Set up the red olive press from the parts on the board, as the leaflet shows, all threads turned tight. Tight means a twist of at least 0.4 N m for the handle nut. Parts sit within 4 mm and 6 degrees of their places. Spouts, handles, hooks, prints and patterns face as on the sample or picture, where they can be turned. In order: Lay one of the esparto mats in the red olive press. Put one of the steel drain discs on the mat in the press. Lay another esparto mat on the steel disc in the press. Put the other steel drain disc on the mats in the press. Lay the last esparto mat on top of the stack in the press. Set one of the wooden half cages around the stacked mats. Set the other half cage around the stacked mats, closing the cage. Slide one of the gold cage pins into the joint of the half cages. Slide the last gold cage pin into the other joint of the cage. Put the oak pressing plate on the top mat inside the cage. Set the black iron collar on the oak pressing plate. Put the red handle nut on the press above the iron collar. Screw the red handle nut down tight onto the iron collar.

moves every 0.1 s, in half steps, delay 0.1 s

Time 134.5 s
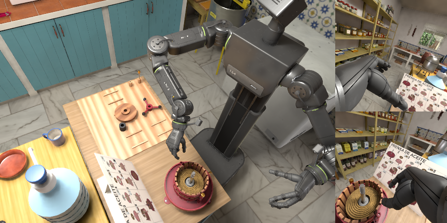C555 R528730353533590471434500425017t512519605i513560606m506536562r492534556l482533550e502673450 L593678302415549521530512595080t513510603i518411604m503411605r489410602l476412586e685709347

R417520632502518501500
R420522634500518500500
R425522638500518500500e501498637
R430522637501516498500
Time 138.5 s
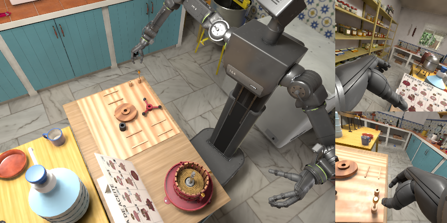C555 R471755517507590457401500484017t512519605i513560606m506536562r492534556l482533550e532656538 L592677302415549520530512595080t513510603i518411604m503411605r489410602l476412586e685709347

hold
R505506493
R508516486
R510532476
R512544470
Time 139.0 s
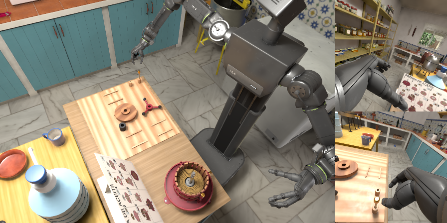C555 R472756516507590457401500484017t512519605i513560606m506536562r492534556l482533550e532656538 L592677302415549520530512595080t513510603i518411604m503411605r489410602l476412586e685709347

R512552472
R509552478
R505546487
R503536493
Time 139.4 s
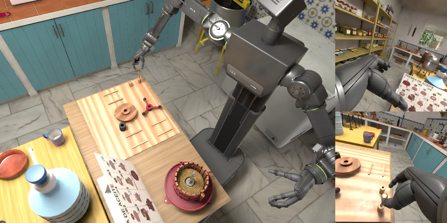C555 R473764512507590456401500484017t512519605i513560606m506536562r492534556l482533550e530662536 L592677302415549521530512595080t513510603i518411604m503411605r489410602l476412586e685709347

R503522497
R503510499
hold
hold
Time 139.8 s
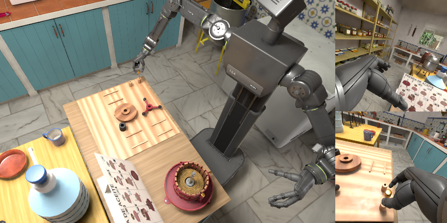C555 R473768511507590457401500484017t512519605i513560606m506536562r492534556l482533550e527665535 L592678302415549520530512595080t513510603i518411604m503411605r489410602l476412586e685709347

hold
Rt500507500i499494500
hold
Ri500493500
Rt500505500i501493500
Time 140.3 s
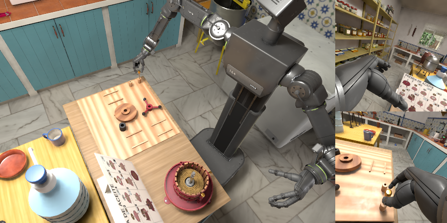C555 R473769511507590457401500484011t513523605i512556606m506536562r492534556l482533550e527665535 L592678302415549520530512595080t513510603i518411604m503411605r489410602l476412586e685709347

Rt500505500i501493500
Rt500503500
Rt500507498i501492497r500500499
Rt501514495i502486494m500500498r500500497l500500498
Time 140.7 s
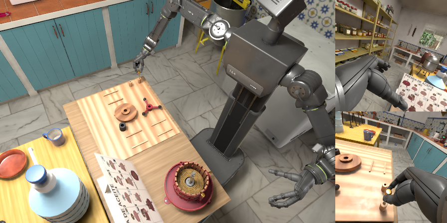C555 R473768511507590457401500484006t513526605i513552607m506536562r492534556l482533550e527665535 L592678302415549520530512595080t513510603i518411604m503411605r489410602l476412586e685709347

Rt502519492i503482492m500500497
Rl501500498
R502490501t502519493i503482493m500500497r500500498l501500498
R502474501m500500497r500500498
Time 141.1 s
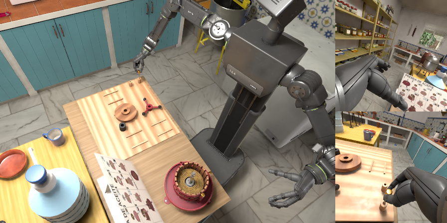C555 R473769511507590457401500484004t513527604i513550605m506536560r492534553l482533548e527665535 L592678302415549520530512595080t513510603i518411604m503411605r489410602l476412586e685709347

R503448499r500500498l500500498
R504418500m500500497r500500498l500500498
R510406480498496499500
R522410448500490500500m500500497r500500498l500500498
